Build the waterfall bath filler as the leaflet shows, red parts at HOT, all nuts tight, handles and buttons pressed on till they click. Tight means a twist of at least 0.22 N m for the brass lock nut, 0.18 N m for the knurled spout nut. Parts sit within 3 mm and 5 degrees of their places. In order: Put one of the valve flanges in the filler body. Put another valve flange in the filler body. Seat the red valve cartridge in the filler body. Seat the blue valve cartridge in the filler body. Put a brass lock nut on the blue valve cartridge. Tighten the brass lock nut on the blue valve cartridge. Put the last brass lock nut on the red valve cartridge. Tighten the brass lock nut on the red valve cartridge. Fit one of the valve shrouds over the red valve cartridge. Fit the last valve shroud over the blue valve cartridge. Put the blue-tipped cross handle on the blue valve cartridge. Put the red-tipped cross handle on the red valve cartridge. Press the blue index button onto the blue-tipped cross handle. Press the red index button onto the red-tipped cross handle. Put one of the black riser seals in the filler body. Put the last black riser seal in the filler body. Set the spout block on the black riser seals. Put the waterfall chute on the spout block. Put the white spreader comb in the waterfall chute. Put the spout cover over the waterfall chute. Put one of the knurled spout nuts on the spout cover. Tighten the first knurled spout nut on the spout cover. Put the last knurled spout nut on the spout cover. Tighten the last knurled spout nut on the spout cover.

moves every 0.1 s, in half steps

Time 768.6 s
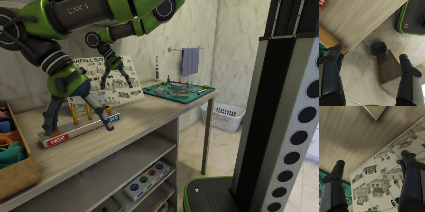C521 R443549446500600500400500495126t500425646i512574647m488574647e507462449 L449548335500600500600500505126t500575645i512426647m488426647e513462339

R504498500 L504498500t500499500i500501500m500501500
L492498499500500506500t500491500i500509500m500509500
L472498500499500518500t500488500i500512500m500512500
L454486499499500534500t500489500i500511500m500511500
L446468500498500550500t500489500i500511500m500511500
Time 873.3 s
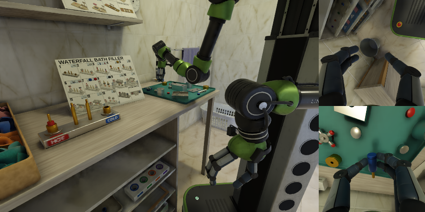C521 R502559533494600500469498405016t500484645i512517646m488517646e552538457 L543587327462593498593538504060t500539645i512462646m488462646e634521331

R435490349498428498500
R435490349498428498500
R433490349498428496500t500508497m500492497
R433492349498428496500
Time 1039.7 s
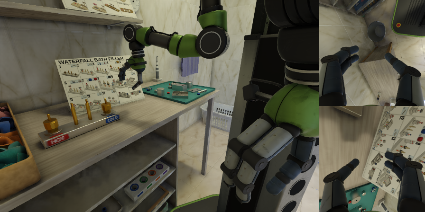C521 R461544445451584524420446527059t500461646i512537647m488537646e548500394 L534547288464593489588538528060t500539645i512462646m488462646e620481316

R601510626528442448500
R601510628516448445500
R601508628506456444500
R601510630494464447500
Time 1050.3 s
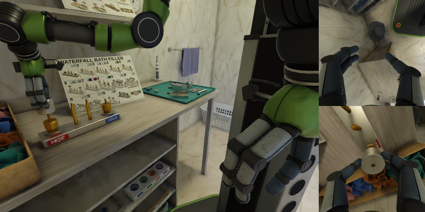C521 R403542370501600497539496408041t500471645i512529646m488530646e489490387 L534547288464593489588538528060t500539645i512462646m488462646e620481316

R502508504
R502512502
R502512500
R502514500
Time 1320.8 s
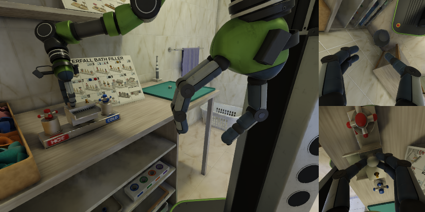C521 R417548384497600504441495581017t500483644i512517646m488517646e491468404 L518529298463593498593537505060t500539645i512462646m488462646e608464304

R500494500500568500500
R500494500498568500500
R500496500498566502500
R500494500500554502500
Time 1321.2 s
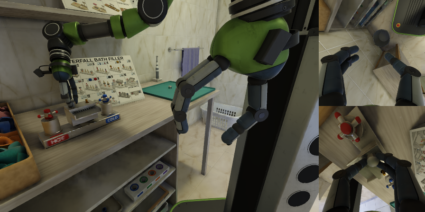C521 R417548383499600505475495597017t500483644i512517646m488517646e496471406 L518529298463593498593537505060t500539645i512462646m488462646e608464304

R500494500500540502500
R500494500500530502500
R502498500500500500500
hold
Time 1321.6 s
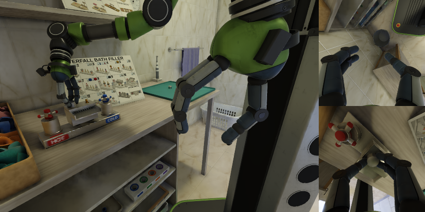C521 R417548383500600505491495599017t500483644i512517646m488517646e499473406 L518529298463593498593538505060t500539645i512462646m488462646e608464304

hold
R502498500500496500500
hold
hold
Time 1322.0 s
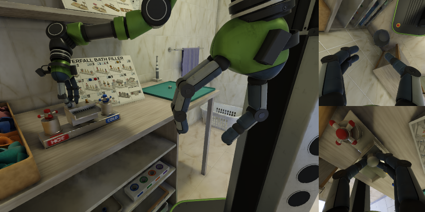C521 R417548383500600505486495599017t500483644i512517646m488516646e498472406 L518529298463593498593538505060t500539645i512462646m488462646e608464304

R502496500500506500500
R500494502500514500500
R500494502500520502500
R500494502500524502500
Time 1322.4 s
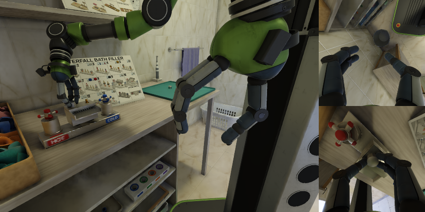C521 R417548383500600505490495599017t500483644i512517646m488517646e499473406 L518529298463593498593537505060t500539645i512462646m488462646e608464304

R500494502500520502500
hold
hold
hold
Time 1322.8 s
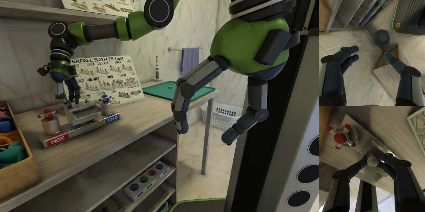C521 R416548383500600505499495600017t500483644i512517646m488517646e501474406 L518529298463593498593538505060t500539645i512462646m488462646e608464304

hold
Rt500517493i500486495m500486495
Rt500504499i500497499m500497499
Rt500499500i500501500m500501500
Rt500498500i500502500m500502500
Rt500498500i500504500m500503500
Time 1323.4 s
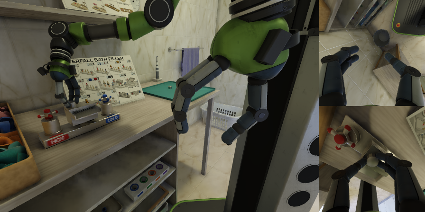C521 R416547384500600505500495600022t500480645i512518646m488519647e501474406 L518529298463593498593538505060t500539645i512462646m488462646e608464304

Rt500496500i500506500m500505500
Rt500494500i500506500m500506500
hold
hold
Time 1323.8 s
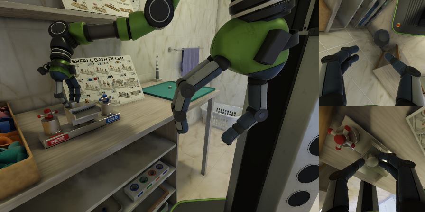C521 R416547384500600505500495600033t500474645i512524646m488525647e501474406 L518529298463593498593538505060t500539645i512462646m488462646e608464304

hold
Ri500501500
R502496500
R502490500
R502474500
